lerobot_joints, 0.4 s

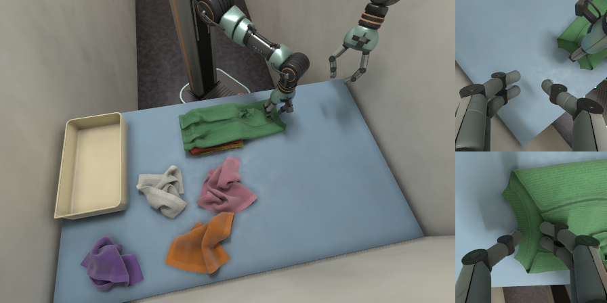R joints 29 -6 53 -7 -83 127, 556 -192 26, -3 -4 -100, -55 -83 5, 24, tips 0 -21 146, 12 20 147, -12 20 147. L joints 56 -19 31 12 -74 21, 678 -53 207, 14 -42 -90, -98 -17 -8, 29, tips 0 23 145, 12 -22 147, -12 -22 147. Torso joints 811. Base. Camera 743 -688 760, -27 30 -92, 74 67 0
{"right_j1.pos": 29.1, "right_j2.pos": -5.9, "right_j3.pos": 52.7, "right_j4.pos": -7.4, "right_j5.pos": -83.4, "right_j6.pos": 127.3, "right_grip.pos": 19, "right_thumb_x.pos": 0.0, "right_thumb_y.pos": -20.6, "right_thumb_z.pos": 145.7, "right_index_x.pos": 11.5, "right_index_y.pos": 20.2, "right_index_z.pos": 147.1, "right_middle_x.pos": -11.5, "right_middle_y.pos": 20.4, "right_middle_z.pos": 147.1, "left_j1.pos": 56.0, "left_j2.pos": -18.5, "left_j3.pos": 31.5, "left_j4.pos": 12.0, "left_j5.pos": -74.2, "left_j6.pos": 21.4, "left_grip.pos": 23, "left_thumb_x.pos": 0.0, "left_thumb_y.pos": 23.2, "left_thumb_z.pos": 145.4, "left_index_x.pos": 11.5, "left_index_y.pos": -22.5, "left_index_z.pos": 146.7, "left_middle_x.pos": -11.5, "left_middle_y.pos": -22.4, "left_middle_z.pos": 146.7, "t1.pos": 810.8, "forward.pos": 0.0, "left.pos": 0.0, "turn_left.pos": 0.0}

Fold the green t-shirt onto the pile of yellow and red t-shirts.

{"right_j1.pos": 30.0, "right_j2.pos": -5.7, "right_j3.pos": 49.1, "right_j4.pos": -7.2, "right_j5.pos": -80.7, "right_j6.pos": 127.6, "right_grip.pos": 19, "right_thumb_x.pos": 0.0, "right_thumb_y.pos": -20.9, "right_thumb_z.pos": 145.8, "right_index_x.pos": 11.5, "right_index_y.pos": 20.2, "right_index_z.pos": 146.1, "right_middle_x.pos": -11.5, "right_middle_y.pos": 20.3, "right_middle_z.pos": 147.2, "left_j1.pos": 56.5, "left_j2.pos": -18.5, "left_j3.pos": 30.6, "left_j4.pos": 12.1, "left_j5.pos": -73.8, "left_j6.pos": 21.3, "left_grip.pos": 22, "left_thumb_x.pos": 0.0, "left_thumb_y.pos": 23.1, "left_thumb_z.pos": 145.4, "left_index_x.pos": 11.5, "left_index_y.pos": -22.6, "left_index_z.pos": 146.6, "left_middle_x.pos": -11.5, "left_middle_y.pos": -22.7, "left_middle_z.pos": 147.0, "t1.pos": 810.7, "forward.pos": 0.0, "left.pos": 0.0, "turn_left.pos": 0.0}
